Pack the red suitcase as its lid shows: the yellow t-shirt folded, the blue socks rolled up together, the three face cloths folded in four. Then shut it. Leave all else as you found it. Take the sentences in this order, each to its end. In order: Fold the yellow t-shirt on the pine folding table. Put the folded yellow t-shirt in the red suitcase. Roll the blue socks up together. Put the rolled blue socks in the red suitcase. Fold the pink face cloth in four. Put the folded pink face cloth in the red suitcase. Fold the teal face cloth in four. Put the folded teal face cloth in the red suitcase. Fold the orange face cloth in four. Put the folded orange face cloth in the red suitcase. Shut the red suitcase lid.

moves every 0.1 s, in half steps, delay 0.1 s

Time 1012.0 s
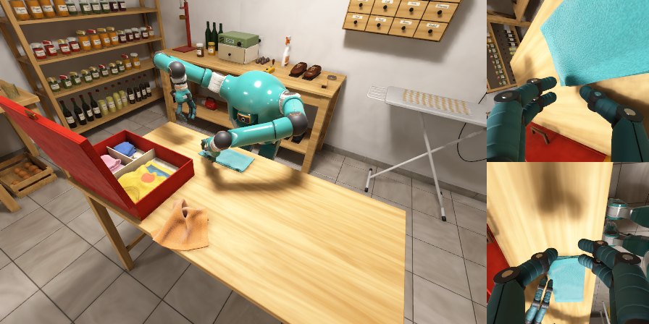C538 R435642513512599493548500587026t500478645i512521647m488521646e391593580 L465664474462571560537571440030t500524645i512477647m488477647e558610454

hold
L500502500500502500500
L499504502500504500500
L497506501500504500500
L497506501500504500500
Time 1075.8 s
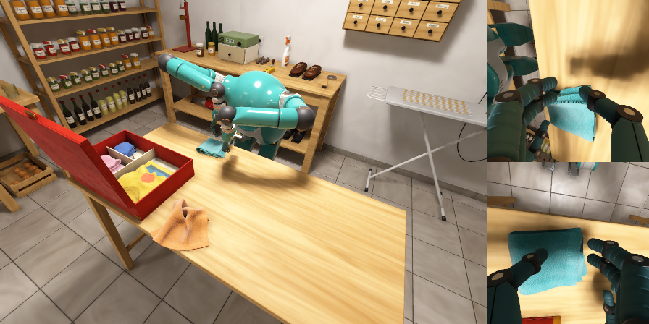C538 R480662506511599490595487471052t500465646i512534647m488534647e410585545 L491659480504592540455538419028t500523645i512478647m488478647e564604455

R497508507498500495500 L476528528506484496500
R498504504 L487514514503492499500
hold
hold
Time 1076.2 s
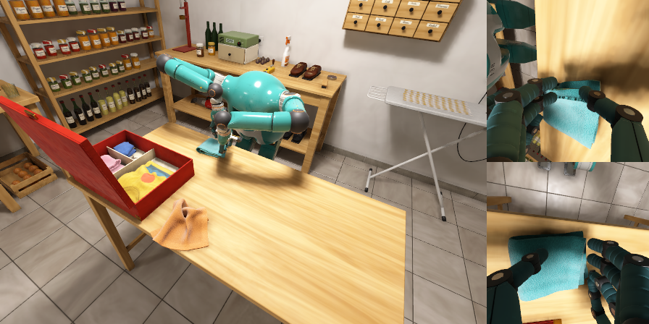C538 R479663507514598488594483472052t500465646i512534647m488534647e407587548 L486664485502590544464541416028t500523645i512478647m488478647e559607455

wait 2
R500502500499500497500
R498504499 L500502500
R497504501498500495500 L500506500
R497504501498500495500 L500506500
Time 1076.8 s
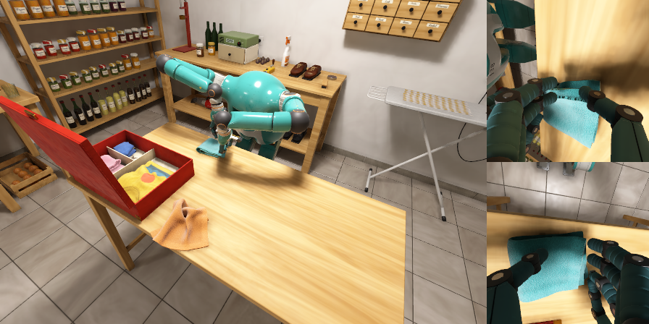C538 R479663507515598488594482472052t500465646i512534647m488534647e406588549 L486664485502590544464541416028t500523645i512478647m488478647e560607455

R498506499499498493500 L500506500
R498506499499498493500 L498506499502500501500
R496506498496500494500 L498506499
R498504499496500494500 L500506500
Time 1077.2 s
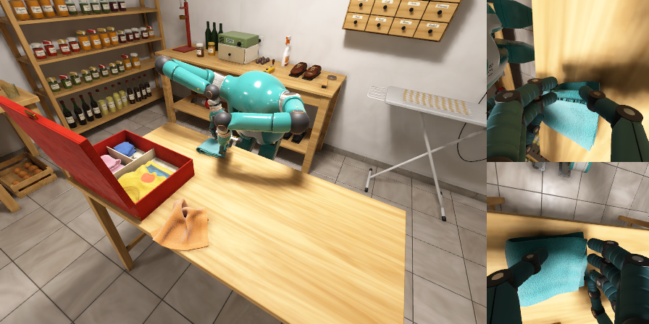C538 R479664507520597487593477473052t500465646i512534647m488534647e404590550 L486666485502590544464542417028t500523645i512478647m488478647e559608455

R497504501499500493500 L500506500
R497506501499500493500 L500506500e497496501
R497506501498500495500 L498506499
R497506501498500495500 L498504499
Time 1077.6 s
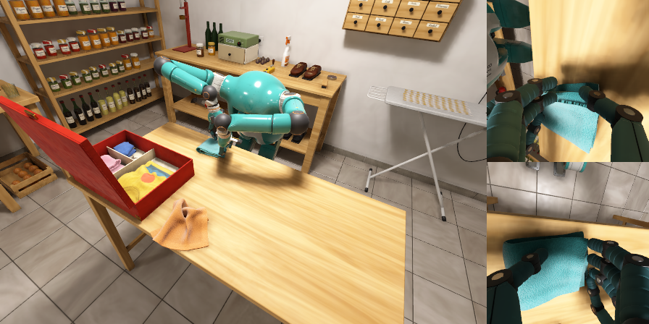C538 R479665507525596485592472473052t500465646i512534647m488534647e401592552 L486667485502590544464542417028t500523645i512478647m488478647e559608455

R498506499497500492500 L500506500
R496506498 L500506500
R498504499498498495500
R500502500 L500502500
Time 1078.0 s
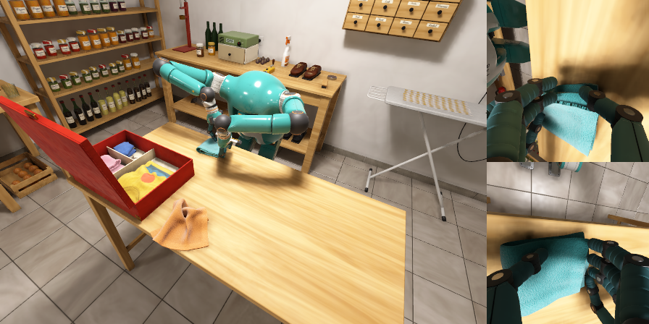C538 R478667507529594484591467474052t500465646i512534647m488534647e399595555 L486668485502590544464542417028t500523645i512478647m488478647e559609455

hold
R500502500
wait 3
L500502500
hold
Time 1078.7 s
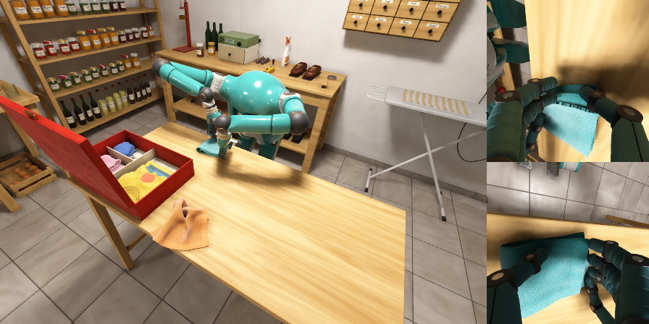C538 R478667507531594483591466475052t500465646i512534647m488534647e398595555 L486668485502590544464542417028t500523645i512478647m488478647e559609455

R500502500 L499504502
hold
hold
L502502501
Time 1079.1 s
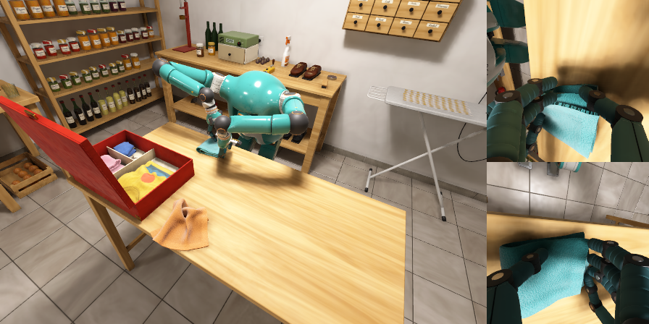C538 R478667507530594483591466475052t500465646i512534647m488534647e398595555 L486669485502590544464542417028t500523645i512478647m488478647e559609455

L501504503
R500502500
hold
L500502500
Lt500501501
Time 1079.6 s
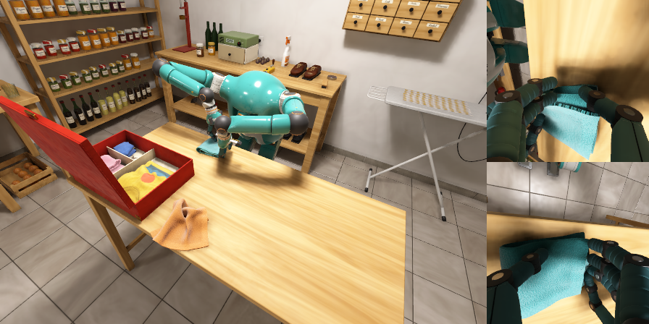C538 R478667507530594484591466475052t500465646i512534647m488534647e398595555 L486669486502590544464542417027t500523645i512478647m488478647e559609455

R501502498t500499500
L500502500501498498500
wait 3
L498502499
L497504496t500502501
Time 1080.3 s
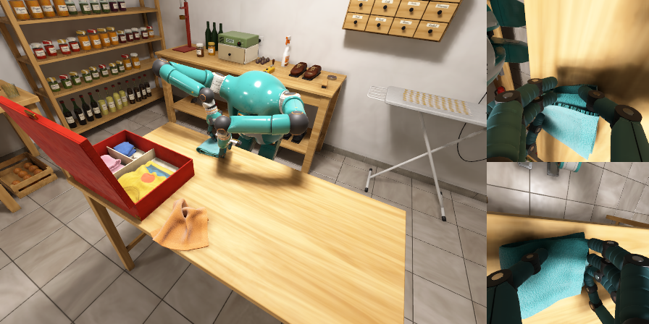C538 R478667507530594484591466475052t500465645i512534647m488534647e398595555 L486669486502590544465542416027t500522645i512478647m488478647e559609455

L495504496
L495502496t500503501
L494502495t500504501
L494504493t500505501
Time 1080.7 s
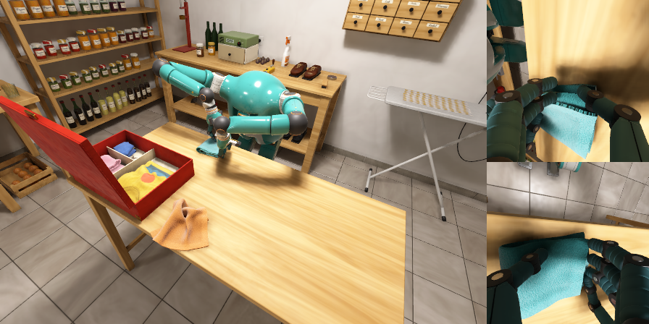C538 R478667507530594484591466475052t500465645i512534647m488534647e398595555 L485669485502590544465542416026t500521645i512478647m488478647e558609455

L494504495
L494504495
L494504495t500506501
L494504495
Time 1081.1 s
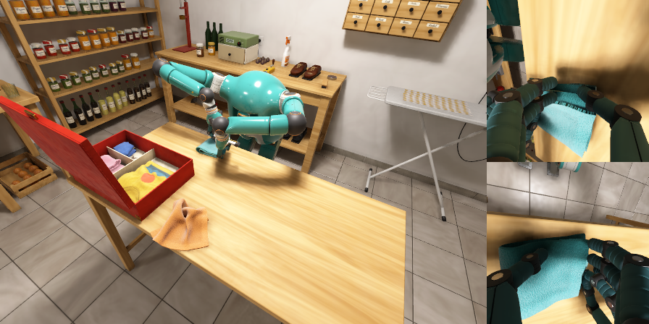C538 R478667507530594484591466475052t500465645i512534647m488534647e398595555 L484669484502590545465542416026t500521645i512478647m488478647e557610455

L493504497t500507502
L490504498t500507502
Rt500500499 L492504498
L495504497t500507502
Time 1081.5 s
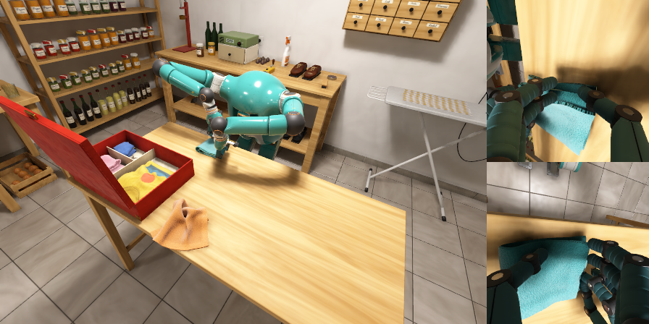C538 R478667507530594483591466475052t500465645i512534647m488534647e398595555 L482669483502590544465542416027t500522645i512478647m488478647e556610455

L496504498
Lt500508502
Rt500500501
hold
Lt500508502
hold
R500498500 L498502499t500508502
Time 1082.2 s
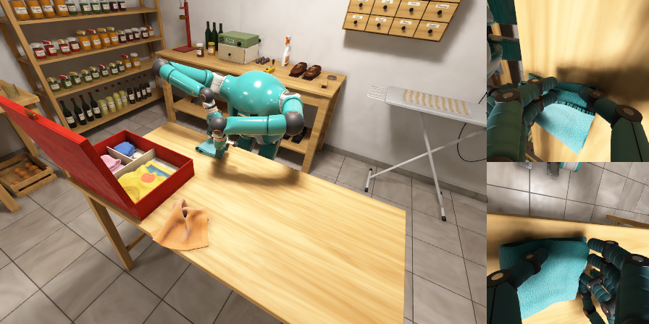C538 R478667507530594483591466475051t500465645i512534647m488534647e398595555 L482669483502590544465542416027t500522645i512478647m488478647e555610455

R503478499503502504500 L501484498
R505458498505502509500 L504462497499502502500t500508502
R507460494505502513500 L511448490494504504500
R507476494506502516500 L519446482489506504500t500496499
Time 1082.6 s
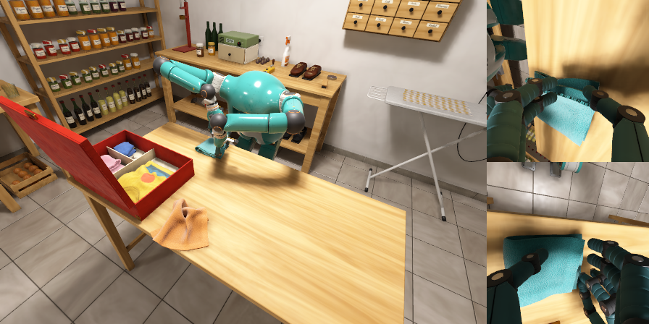C538 R479662507526595485592471473052t500465645i512534647m488534647e400592554 L482664482502590544464541416035t500530647i512478647m488478647e556608455

R507488490508504517500 L532452469487508505500t500494499
R506492487509504518500 L546458458486510507500t500494499
R504494482508504517500 L557462445485508508500t500497499
R502496481508504517500 L563466441486508507500
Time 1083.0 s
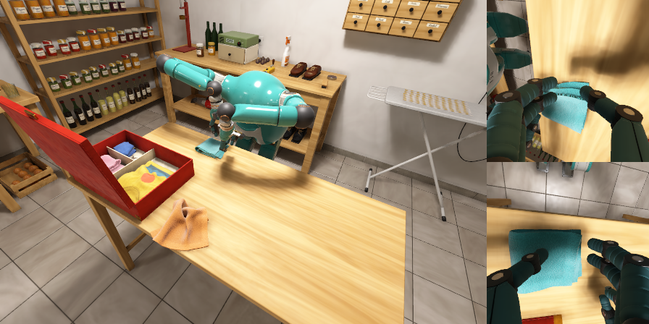C538 R479659504512599491594486469052t500465645i512534647m488534647e409587546 L492653473499594533456529415029t500524646i512478647m488478647e567601456

R502498481508504517500e541482468 L565466440484510506500
R504498482508504517500e540482470 L565466442484510506500
R504498482508506515500e538488471 L564464448485510504500
R504500482507506514500 L560464455486510502500
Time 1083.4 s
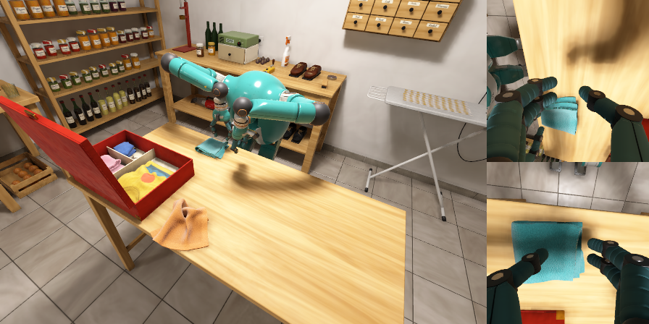C538 R480659501501600496594497466052t500465645i512534647m488534647e415584541 L504647462497597523450519415028t500523645i512478647m488478647e578599458

R504502482508504512500 L559462459487510500500
R506504483508504512500 L557462458486510498500
R506504483508504512500 L559462459486510498500e540484519
R505506480507504514500 L560462462485510500500
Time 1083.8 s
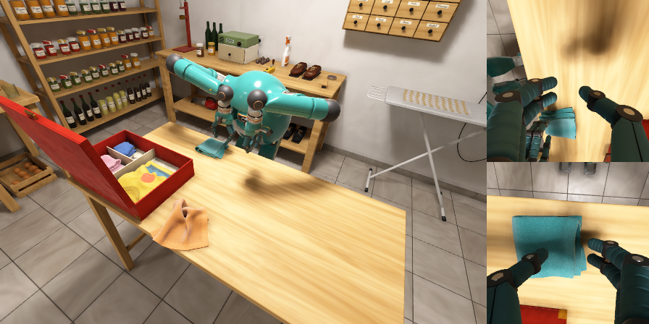C538 R481659497492600502592509463052t500465645i512534647m488534647e423583535 L517639452498599513444510418028t500523645i512478647m488478647e588597461

R505508480508504512500 L559460463485510500500
R505508480508506512500 L559462463486510498500
R503508484507504510500 L548470472488508497500
R503506488503502508500 L535478481492506498500
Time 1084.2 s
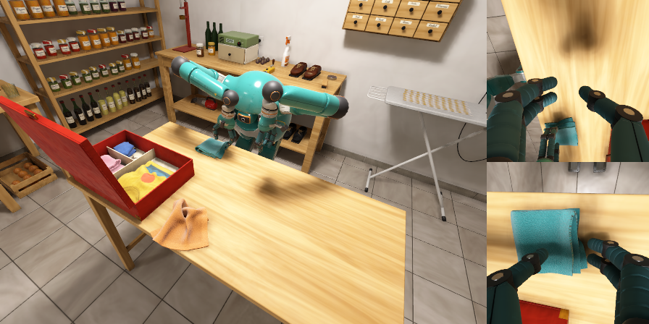C538 R481661493482598508590519460052t500465645i512534647m488534647e431584529 L530630444499600503438502421028t500523645i512478647m488478647e597595465

L518488491
L506496496
hold
hold
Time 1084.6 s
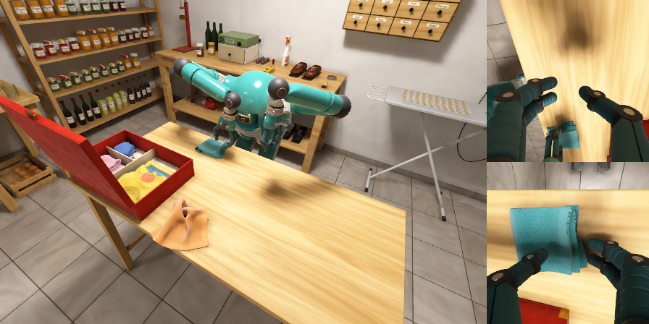C538 R481661492480598509589522460052t500465645i512534647m488534647e434585527 L534628442500600500437500423028t500523645i512478647m488478647e600595466

hold
R498502499501502498500t500493500i500507500m500507500
R496504500499502497500
R493508501498502495500t500495500
R493510501498502495500
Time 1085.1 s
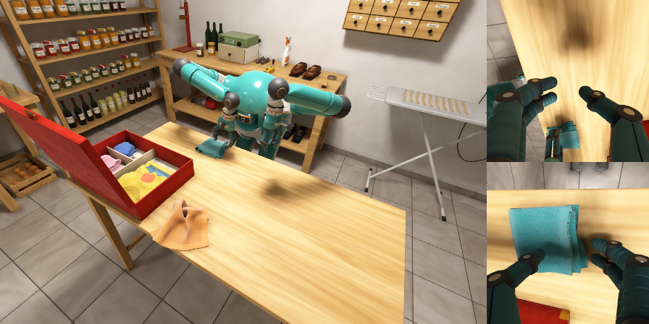C538 R481662492481598509589520459063t500459645i512539647m488539647e433585527 L534628442500600500437500423028t500523645i512478647m488478647e600595466

R494510499498502495500
R494510499498502495500
R494512499498502495500
R496514500497502496500e490498507
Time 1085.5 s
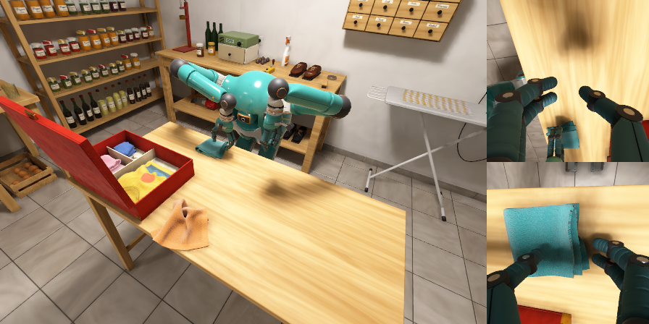C538 R479664492486599507589516457064t500459645i512540647m488540647e428587529 L534628442500600500437500423028t500523645i512478647m488478647e600595466

R497514501497502496500
R500512500
R498514499
R498516499
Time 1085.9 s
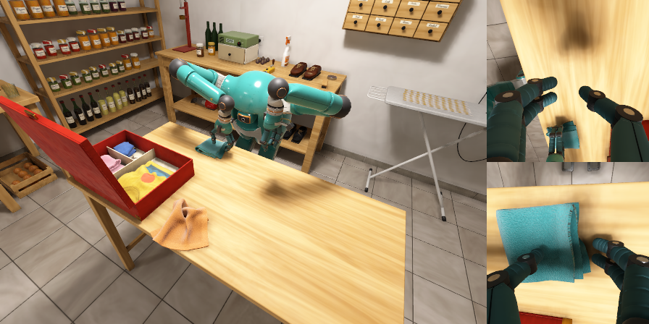C538 R479667492488599506589514456064t500459645i512540647m488540647e428587529 L534628442500600500437500423028t500523645i512478647m488478647e600595466

R500518500
R502518501
R500516500
R500512500
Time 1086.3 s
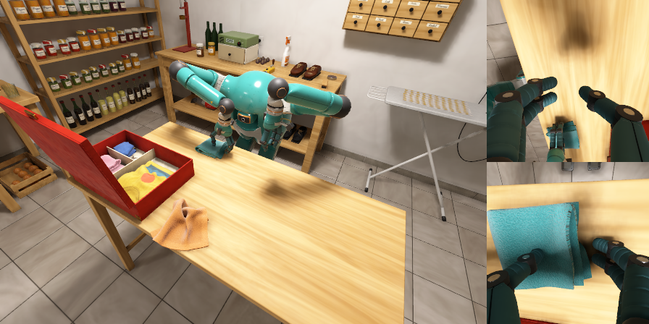C538 R479671492488599506589514456064t500459645i512540647m488540647e427589528 L534628442500600500437500423028t500523645i512478647m488478647e600595466

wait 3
Rt500499500
R500502500
R500504500
hold
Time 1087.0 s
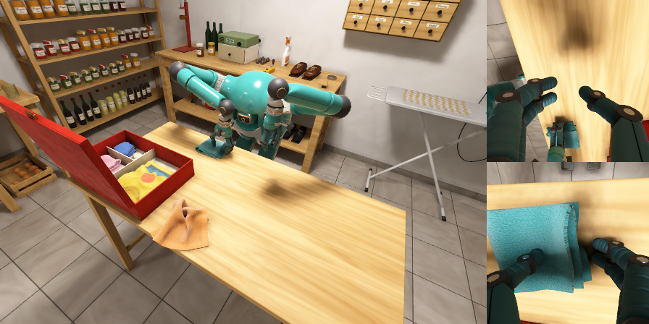C538 R479672492488599506589514456065t500459645i512540647m488540647e428590528 L534628442500600500437500423028t500523645i512478647m488478647e600595466

R498504499
hold
R497504501
hold
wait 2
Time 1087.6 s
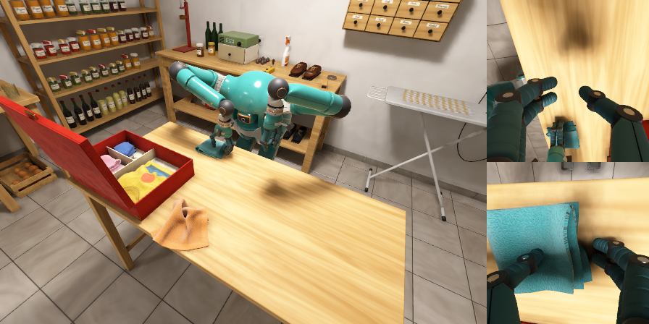C538 R479672492488599506589513456065t500458645i512540647m488540647e427590528 L534628443500600500437500423028t500523645i512478647m488478647e600595466

R500506500
Ri500500499
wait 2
R497504501t500508500i500491500m500492500
R495504502t500512500i500488500m500488500
R494504504502500501500t500512500i500488500m500488500
R494504504501500503500t500512500i500494500m500494500
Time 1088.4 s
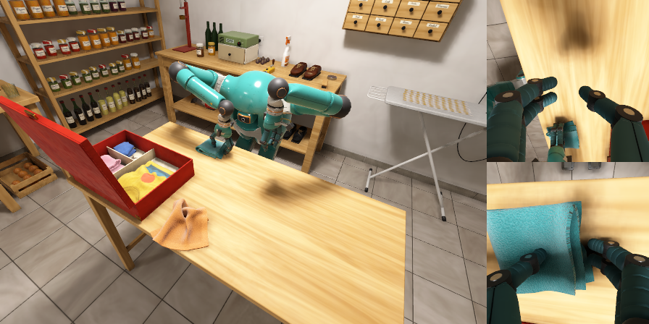C538 R478672492488599506589514456051t500464646i512532646m488532647e427590528 L533628442500600500437500423028t500523645i512478647m488478647e600595466

R495504502501500503500t500506499i500496500m500496499
R496504503501500503500t500512497i500492499m500491498
R496504503502500501500t500516495i500488497m500487497
R495504502503500504500t500515496i500489498
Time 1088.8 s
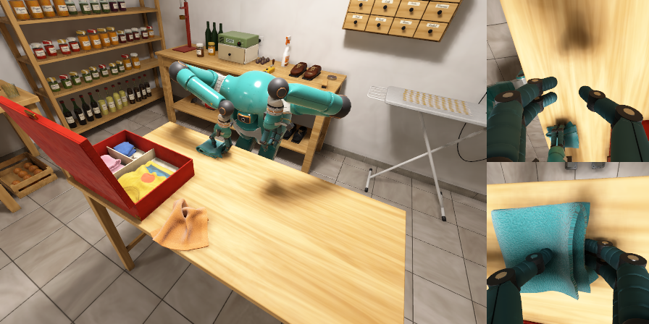C538 R477672493485599507588517456034t500473644i512524646m488524646e427590528 L534628442500600500437500423028t500523645i512478647m488478647e600595466

R495504502t500512497i500491498m500491498
R496502503503500504500t500506500i500495500m500495500
R495502502503500504500t500503501i500499501m500498501
R495504502502500505500t500500501i500501501
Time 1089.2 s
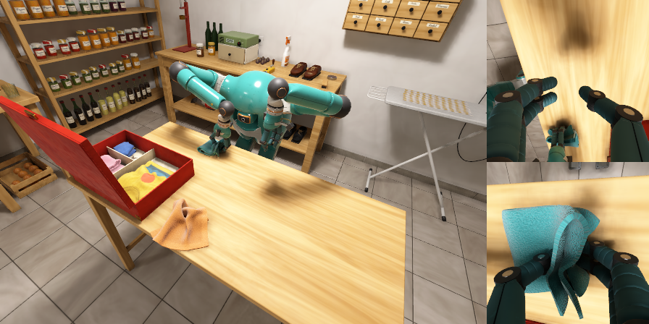C538 R476672493482598509588520457016t500483643i512515644m488517645e428590527 L534628442500600500437500423028t500523645i512478647m488478647e600595466

Rt500499501
Rt500498501i500500501m500499500
Rt500498502i500501501m500500501
R496504503502500501500t500497502
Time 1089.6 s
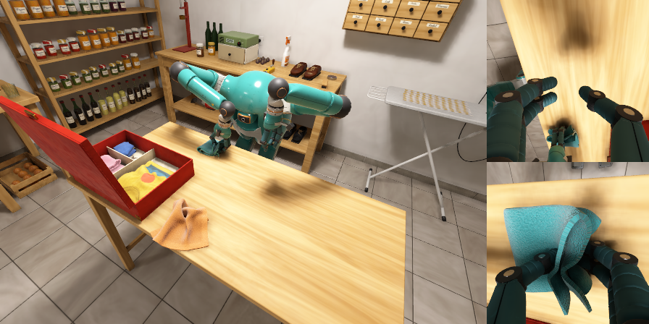C538 R476672494481598510588522457018t500482644i512517645m488518646e429589527 L534628442500600500437500423028t500523645i512478647m488478647e600595466

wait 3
Ri500501501
hold
R497506501501500503500t500502500i500498500m500496499
R495506502504500506500t500509497i500493498m500491497
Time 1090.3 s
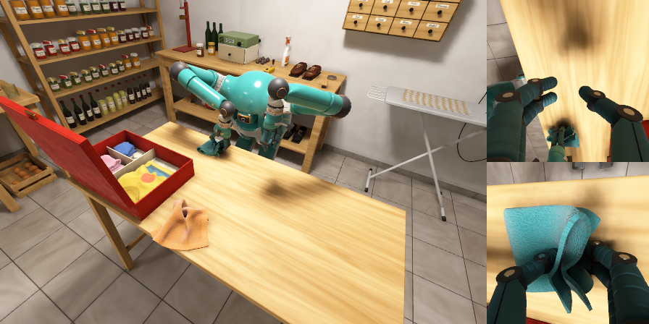C538 R476672494480597510587522457018t500482644i512517646m488518646e429589527 L534628442500600500437500423028t500523645i512478647m488478647e600595466

R494504504505500509500t500515494i500488496m500486495
R494504504506500511500t500516493i500487495m500486495
R495504502506500511500t500514494
R495502502506500511500m500487496
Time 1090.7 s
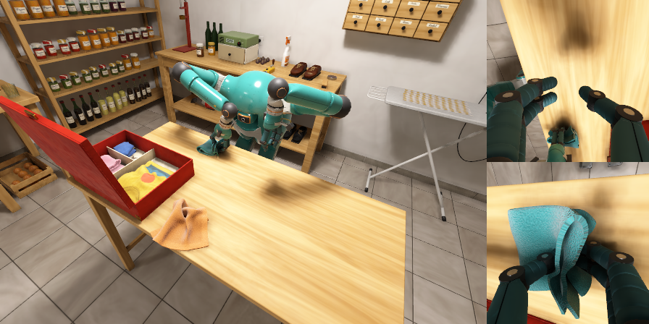C538 R475672494473595513586530458009t500487643i512511644m488514645e432589525 L534628442500600500437500423028t500523645i512478647m488478647e600595466

hold
R497504501503500504500
R497504501t500514495i500490497
R497504501t500514494
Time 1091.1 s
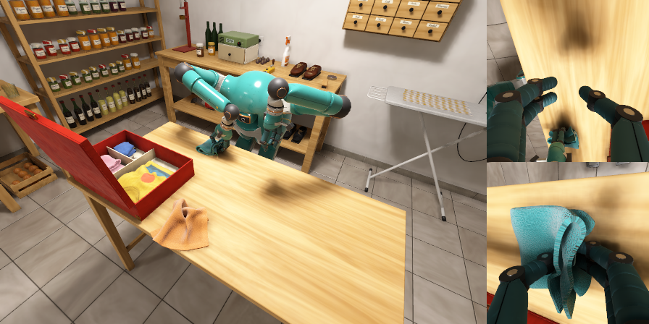C538 R474672494469594516584535459008t500486643i512511644m488513645e434590524 L534628442500600500437500423028t500523645i512478647m488478647e600595466

hold
Rt500515494i500490496m500487495
hold
R497506501
Rt500515493i500489496m500486495
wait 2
R499498502
R498496504
R496492503
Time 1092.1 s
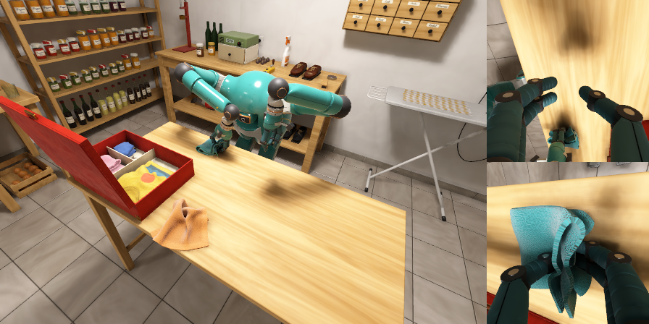C538 R474672494469594516584535459008t500487644i512510645m488513646e435590524 L534628442500600500437500423028t500523645i512478647m488478647e600595466

R496486503
R497484501
R497484501
R497482501
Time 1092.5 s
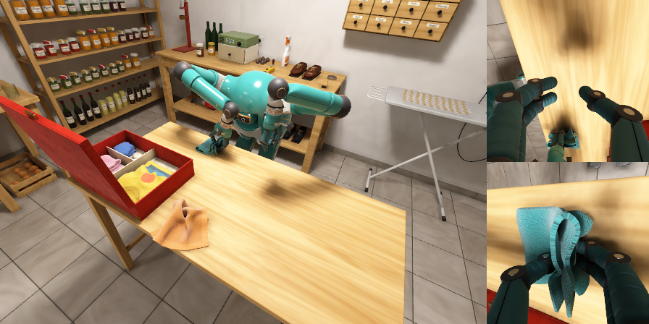C538 R473670495469594516584535459007t500487644i512510645m488512646e434588525 L534628442500600500437500423028t500523645i512478647m488478647e600595466

R497482501
R499486502
R500490500
hold
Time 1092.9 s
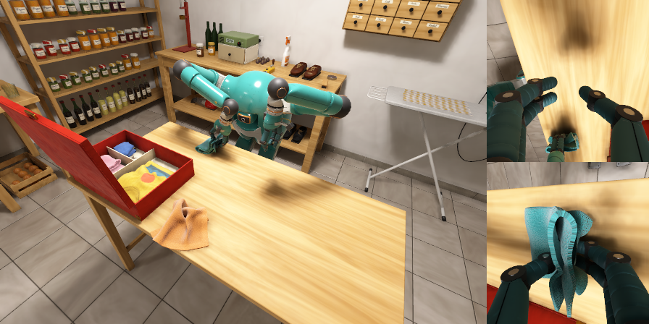C538 R473666495469594516584535459007t500487644i512510645m488512646e433587526 L534628442500600500437500423028t500523645i512478647m488478647e600595466

hold
hold
hold
R494490504497500496500
R488476508494502493500
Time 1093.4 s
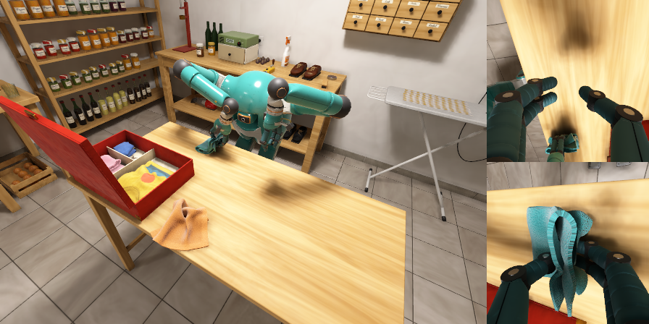C538 R473666495469594516584535459007t500487644i512510645m488512646e433586526 L534628442500600500437500423028t500523645i512478647m488478647e600595466

R480464510494502489500
R477458511493500486500e458476542
R477454511493500486500
R477452511494500489500t500515493
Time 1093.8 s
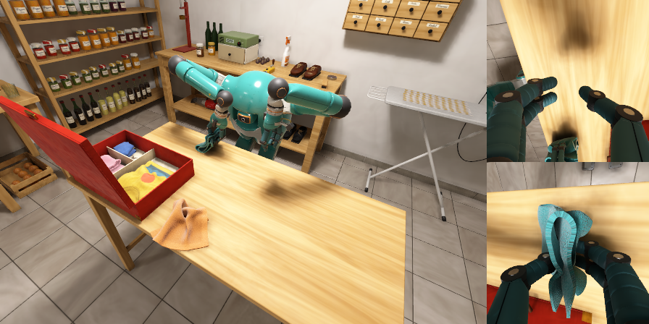C538 R469658497478597511587525457007t500487644i512510645m488512646e423582536 L533628442500600500437500423028t500523645i512478647m488478647e600595466

R475452511496502489500
R476452509495502491500
R477454507495502491500t500515493
R478454505495504491500
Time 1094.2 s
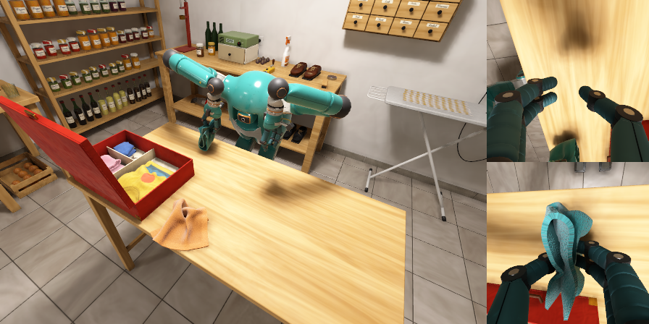C538 R464649499485598508588517455006t500487644i512510645m488512646e417580542 L533628442500600500437500423028t500523645i512478647m488478647e600595466

R476454504496504494500i500489495m500486494
R479454503496502494500e485486533
R479454501495502496500e490484531
R478454499495504497500e492486527
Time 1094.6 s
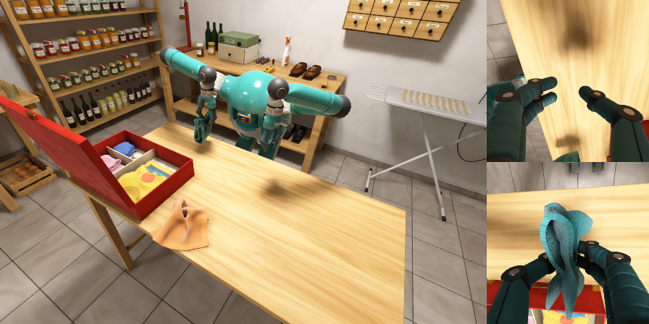C538 R459638500491599504587510453006t500488644i512510645m488512646e412577551 L534628442500600500437500423028t500523645i512478647m488478647e600595466

R479452497
R478452496496502498500
R478454494494502499500
R481454493494502499500
